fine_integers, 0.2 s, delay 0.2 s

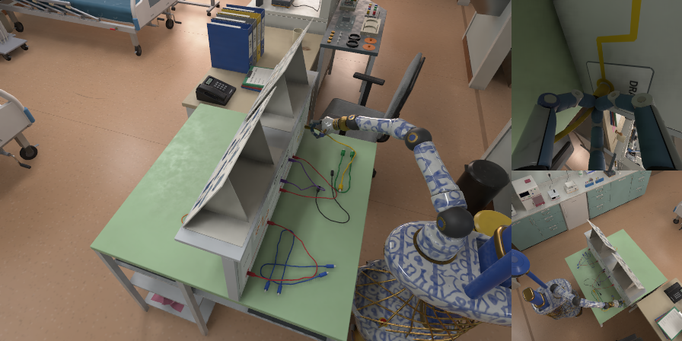R 664 -520 64, 82 -22 -53, 30 -63 72, 2, tips 0 -11 134, 6 3 129, -8 6 134. Base. Camera 525 791 1185, 21 -62 -75, -95 -32 0
66368,-51963,6353,21733,8628,10356,211,0,-1051,13355,593,292,12922,-832,563,13423,0,0,0

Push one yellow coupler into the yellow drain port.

67997,-51711,6334,21707,8646,10429,0,0,139,12655,16,24,12492,700,-407,12265,3,-1,0
